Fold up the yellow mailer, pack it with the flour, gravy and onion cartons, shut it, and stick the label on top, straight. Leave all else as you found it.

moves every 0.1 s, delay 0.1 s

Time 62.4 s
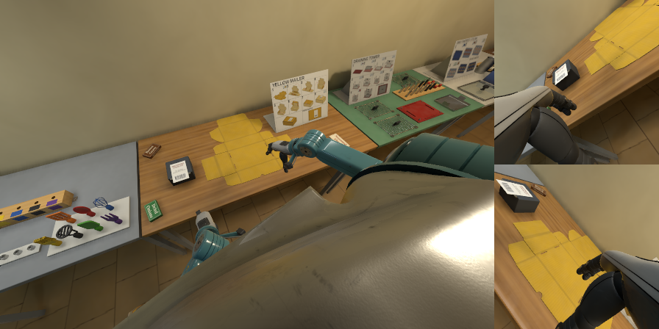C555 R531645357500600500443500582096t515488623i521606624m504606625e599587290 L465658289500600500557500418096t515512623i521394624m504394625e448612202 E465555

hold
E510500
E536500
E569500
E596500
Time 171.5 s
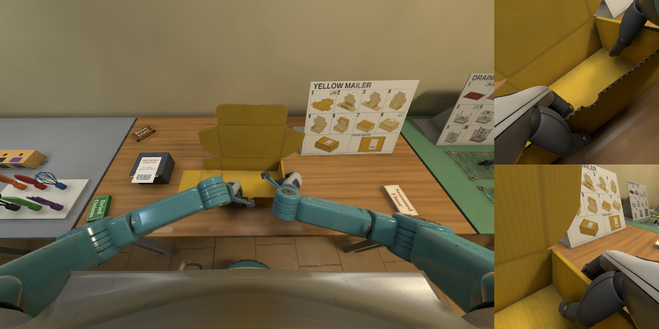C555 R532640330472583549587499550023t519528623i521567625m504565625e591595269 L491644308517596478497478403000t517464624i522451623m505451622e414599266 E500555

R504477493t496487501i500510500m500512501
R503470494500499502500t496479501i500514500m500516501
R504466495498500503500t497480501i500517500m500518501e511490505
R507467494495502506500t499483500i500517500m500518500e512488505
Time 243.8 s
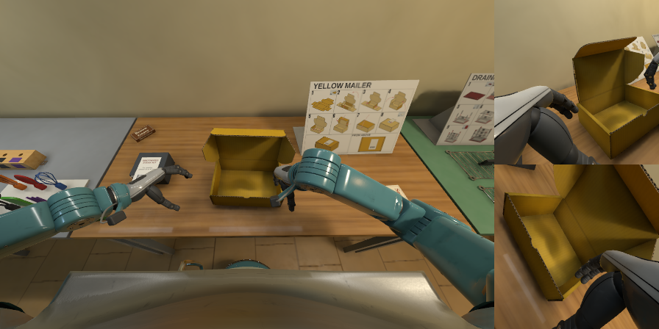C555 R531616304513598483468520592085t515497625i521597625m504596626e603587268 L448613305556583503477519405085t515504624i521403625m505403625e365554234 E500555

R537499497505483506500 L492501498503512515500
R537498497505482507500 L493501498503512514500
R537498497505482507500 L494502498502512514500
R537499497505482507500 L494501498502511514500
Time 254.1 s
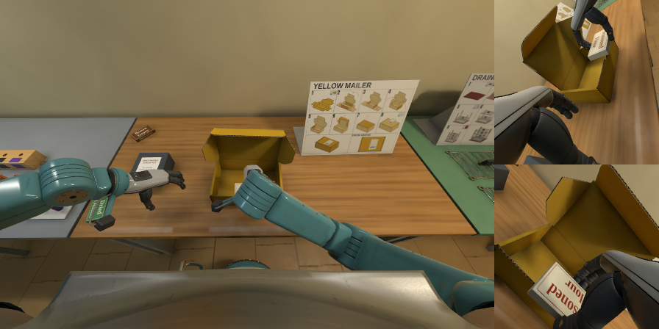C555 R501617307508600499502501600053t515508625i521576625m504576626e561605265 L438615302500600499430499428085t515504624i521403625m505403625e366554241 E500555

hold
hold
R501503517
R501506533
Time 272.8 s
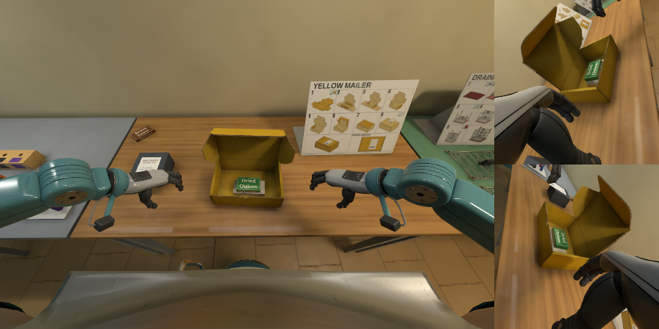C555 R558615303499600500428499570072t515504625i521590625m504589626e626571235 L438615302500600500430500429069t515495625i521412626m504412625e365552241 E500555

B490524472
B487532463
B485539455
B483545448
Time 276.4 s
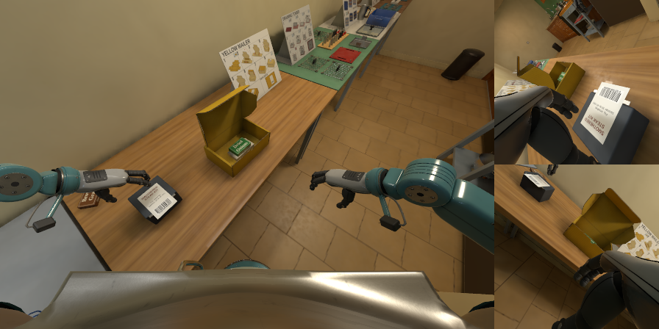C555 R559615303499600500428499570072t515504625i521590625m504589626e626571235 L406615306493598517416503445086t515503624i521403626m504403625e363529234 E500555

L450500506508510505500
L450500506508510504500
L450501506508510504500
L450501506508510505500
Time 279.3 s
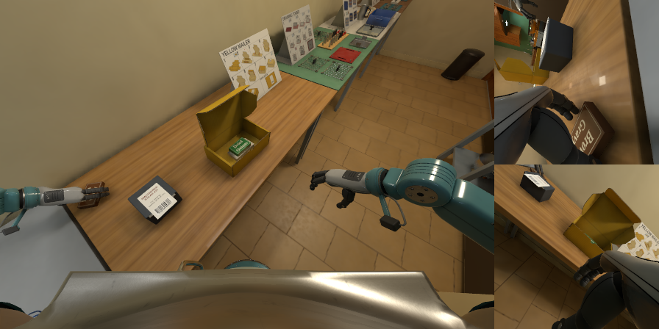C555 R559615303499600500428499570072t515504625i521590625m504589626e626571235 L352644315490587549402500479077t516499625i521406626m504407625e368560246 E500555

Lt499496500i500504500m500505500
Lt500496500i500504500m500505500
Lt500496500i500504500m500505500
Lt500496500i500504500m500505500
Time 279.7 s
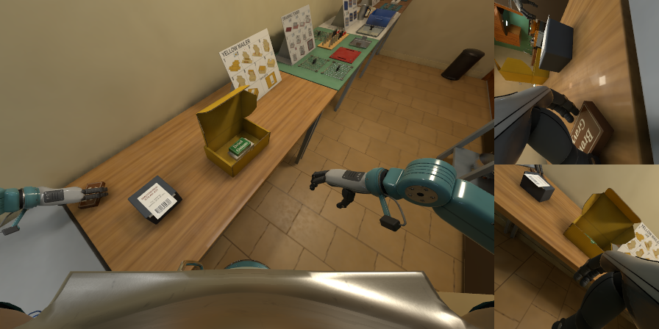C555 R559615303499600500428499570072t515504625i521590625m504589626e626571235 L352644315490587549402500479067t515494625i521410625m504414625e368560246 E500555

Lt500496500i500504500m500505500
Lt500496500i500505500m500505500
Lt500496500i500505500m500505500
Lt500496500i500505500m500505500
Lt500501500i500505500m500500499
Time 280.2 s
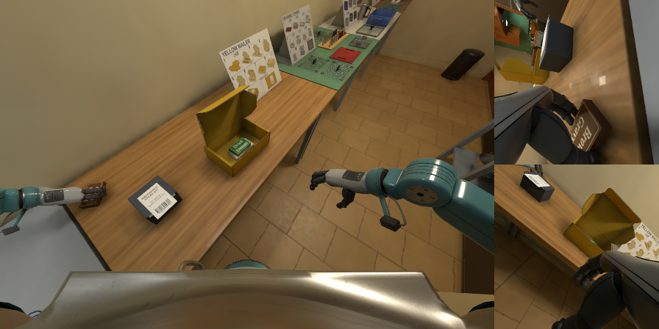C555 R559615303499600500428499570072t515504625i521590625m504589626e626571235 L352644315490587549402500479057t515490625i521417625m504420626e368560246 E500555

Li500505500
Li500505500
Li500505500
Li500505500
Lt500497500i500501500
Lt500491499i500504499m500502500
Lt501486499i500507499m500504500
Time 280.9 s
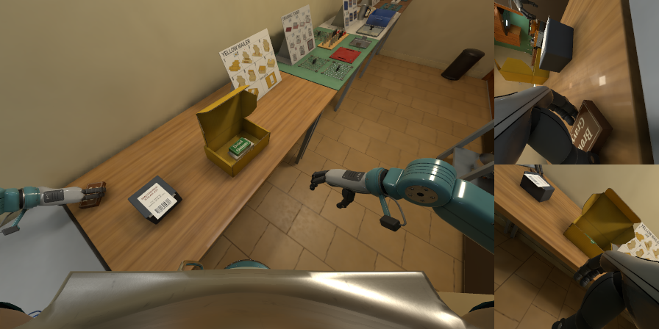C555 R559615303499600500428499570072t515504625i521590625m504589626e626571235 L352644315490587549402500479055t515491624i520421625m504420625e368560246 E500555

Lt501486499i500508499
Lt501486499i500511499m500506499
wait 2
L500479500t500486499
L500457500e488469480
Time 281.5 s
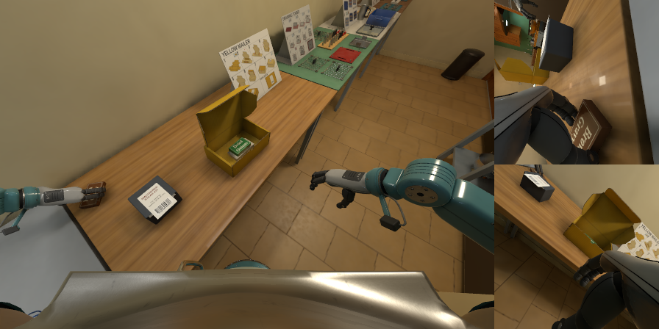C555 R559615303499600500428499570072t515504625i521590625m504589626e626571235 L352643315490587549402500479053t515489624i521422625m504421625e367557245 E500555

L502446500
L507449499500501500500
L520458498500502500500
L535471495500503499500
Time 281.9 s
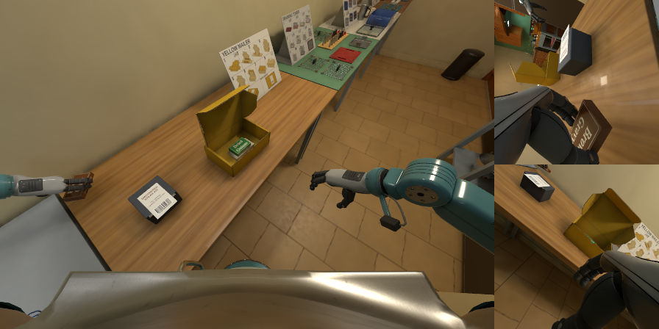C555 R559614303499600500428499570072t515504625i521590625m504589626e627571235 L354622315489587549402499480053t515489624i521422625m504421625e363540236 E500555

L546484493500503499500
L550494492500503499500
L552499491500504499500e500490491
L552500491500504499500
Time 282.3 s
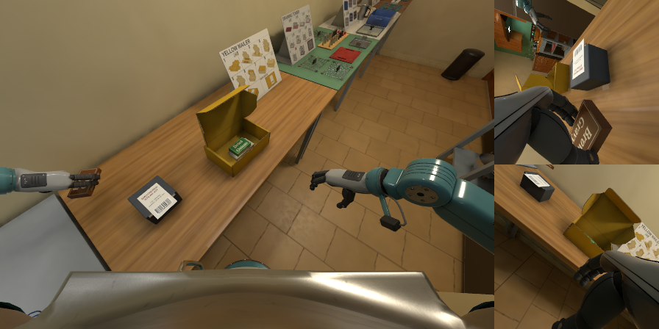C555 R559615303499600500428499570072t515504625i521590625m504589626e626571235 L373616312491587549401500484053t515489624i521422625m504421625e363530232 E500555

L552498493501504500500
L552500492500504500500
L552499493500504499500
L552499492500504499500
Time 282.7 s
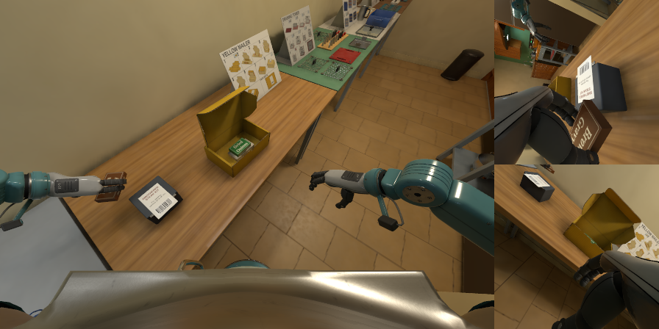C555 R559616303499600500428499570072t515504625i521590625m504589626e626572235 L395617309494587550401499489053t515489624i521422625m504421625e363529231 E500555

L552499491500504500500
L551499492500504500500e500503512
L546499493499503499500
L542500494499503499500
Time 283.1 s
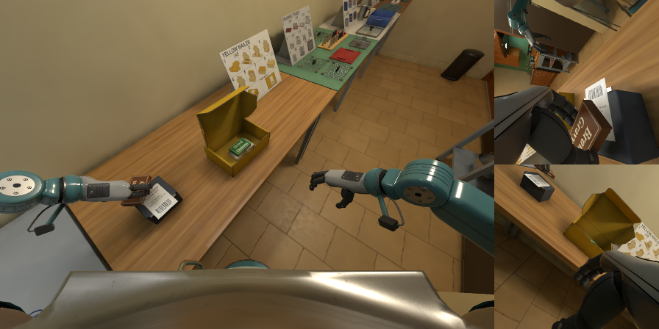C555 R559615303499600500428499570072t515504625i521590625m504589626e626571235 L415616306496586550400499494053t515489624i521422625m504421625e364530235 E500555

L542499494500504499500
L546499493500504500500
L541499495e504558494
L523499498501500500500e504536495
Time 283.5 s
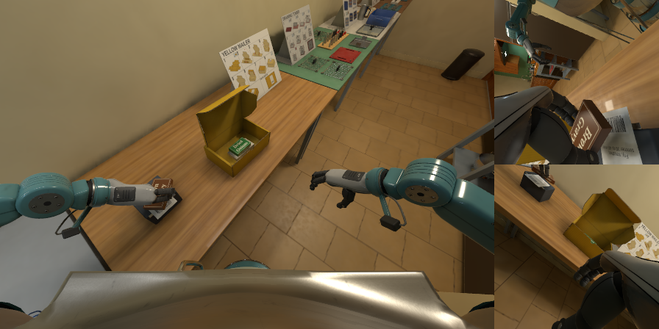C555 R559614303499600500428499570072t515504625i521590625m504589626e627571235 L436615303500587550400500500053t515489624i521422625m504421625e364548236 E500555

hold
hold
hold
B501498502
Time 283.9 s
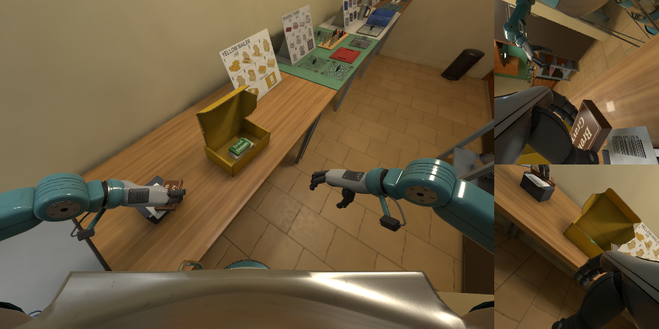C555 R559615303499600500428499570072t515504625i521590625m504589626e626571235 L439615302500587550400500500053t515489624i521422625m504421625e365551235 E500555

B502493507
B504486515
B507478525
B510469534
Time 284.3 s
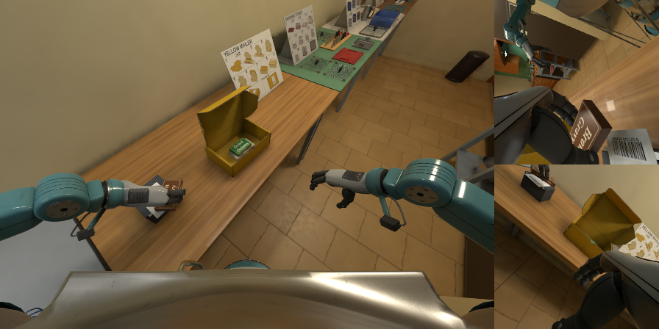C555 R559615303500600500428499570072t515504625i521590625m504589626e628571237 L439615303500587550400500500053t515489624i521422625m504421625e366551234 E500555

B512462542
B515455550
B517450556
L501500501 B519445562
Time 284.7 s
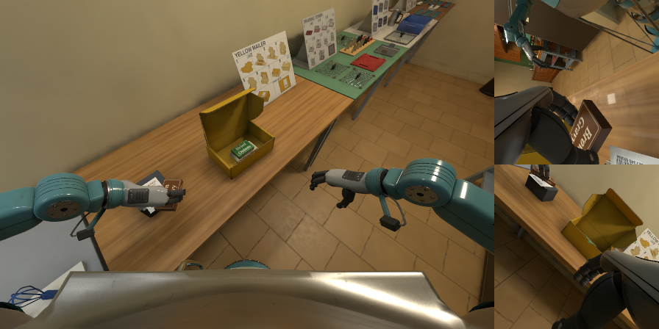C555 R559615303500600500428499570072t515504625i521590625m504589626e627571235 L439615303500587550400500500053t515489624i521422625m504421625e365551236 E500555

B521441566
B523438570
B523436572
B523435574
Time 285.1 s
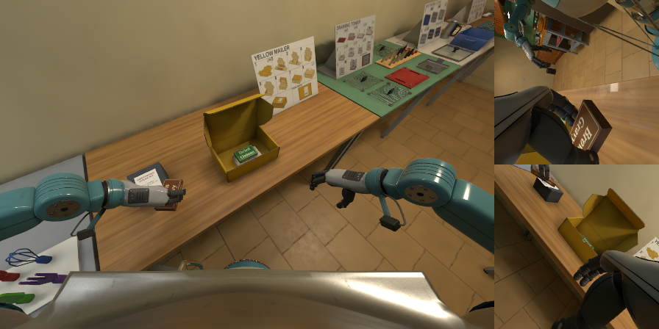C555 R559615303499600500428499570072t515504625i521590625m504589626e626571235 L439615303500587550400500500053t515489624i521422625m504421625e365551236 E500555

B523436573
B523437572
B523439569
B521441566
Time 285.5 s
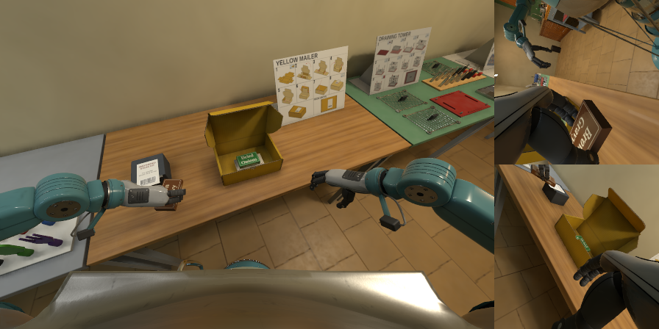C555 R559615303499600500428499570072t515504625i521590625m504589626e629571239 L439615303500587550400500500053t515489624i521422625m504421625e367551233 E500555

B519446561
B517451555
B514457549
B512463541
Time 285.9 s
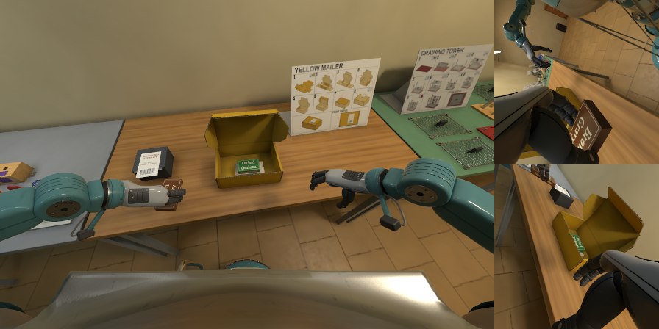C555 R558615303499600500428499570072t515504625i521590625m504589626e626571235 L439615303500587550400500500053t515489624i521422625m504421625e364551236 E500555

B509471533
B507479524
B504487515
hold
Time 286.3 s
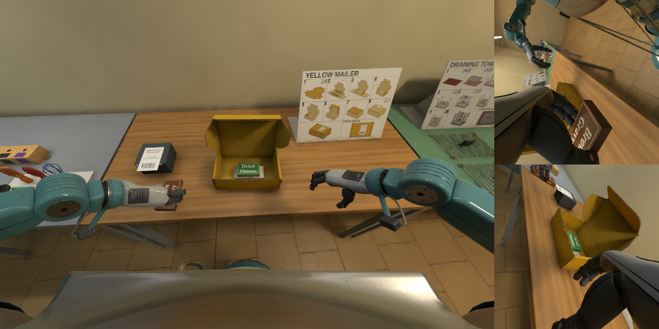C555 R558615303499600500428499570072t515504625i521590625m504589626e626571235 L439615302500587550400500500053t515489624i521422625m504421625e364551235 E500555

hold
hold
hold
hold
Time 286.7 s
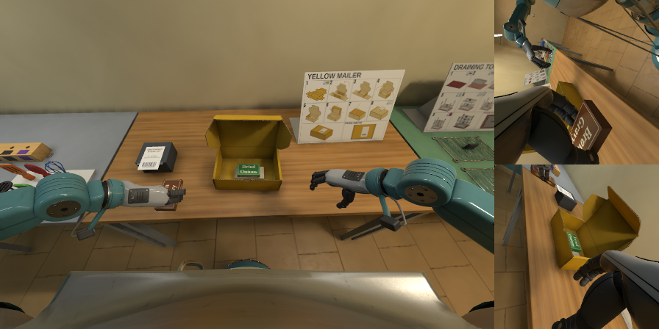C555 R559615303499600500428499570072t515504625i521590625m504589626e627571235 L439615303500587550400500500053t515489624i521422625m504421625e365551236 E500555

hold
hold
L519501506
L538502513
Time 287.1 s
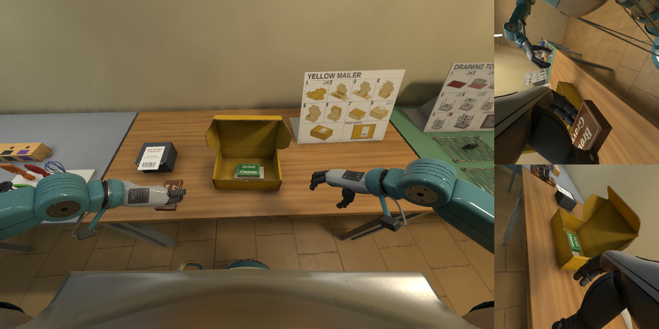C555 R559615303499600500428499570072t515504625i521590625m504589626e627571235 L439615303500587550400500500053t515489624i521422625m504421625e365551235 E500555

L548501517t502486499i500509499
L548501517
L548501516
L548501515500501500500
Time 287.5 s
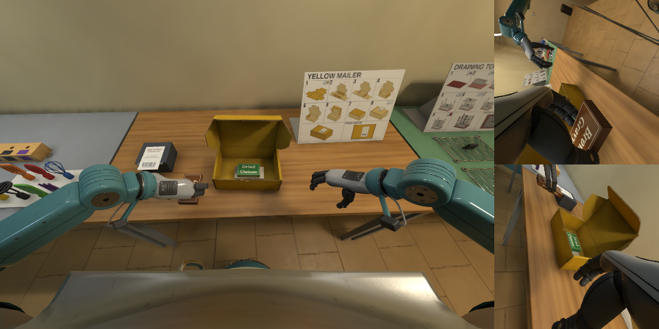C555 R559615303499600500428499570072t515504625i521590625m504589626e626571235 L457616309500587550400500500053t516489624i521422625m504421625e378580243 E500555

L547501515
L547502515
L547502515
L547501515
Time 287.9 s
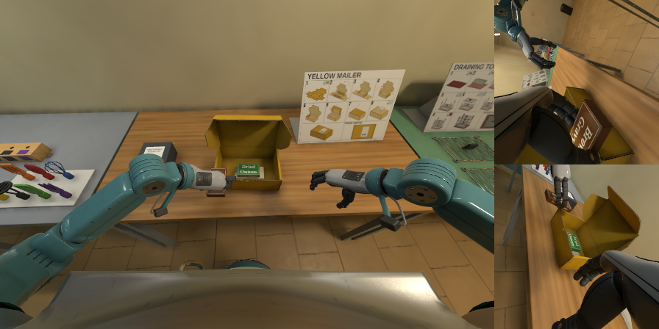C555 R559615303500600500428499570072t515504625i521590625m504589626e626571235 L477617316500587550400500501053t516490624i521422625m504421625e397594256 E500555

L547501516
L544501514t500485499
L528501508
hold
